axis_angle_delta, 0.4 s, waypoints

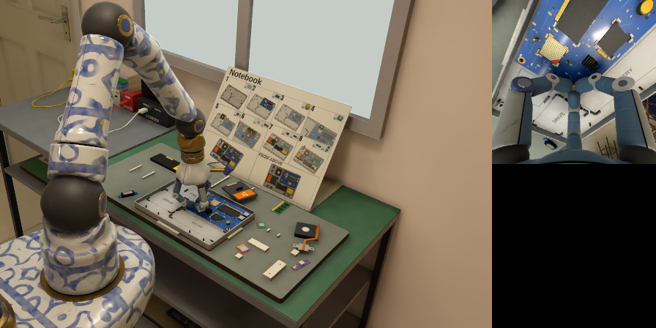R 457 64 32, 4 -6 -100, -99 -14 -3, 5, tips 0 -11 132, 9 5 132, -9 5 132. Base. Camera -360 -677 812, 70 50 -50, 61 -79 7

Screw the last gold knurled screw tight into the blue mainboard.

position: 0.0 0.0 0.1; rotation: -0.27 -0.03 0.96 0.4; gripper: 1.2; thumb: 0.0 -0.4 0.0; index: 0.2 0.1 0.0; middle: -0.3 0.1 0.1
base: 0.0 0.0 0.0
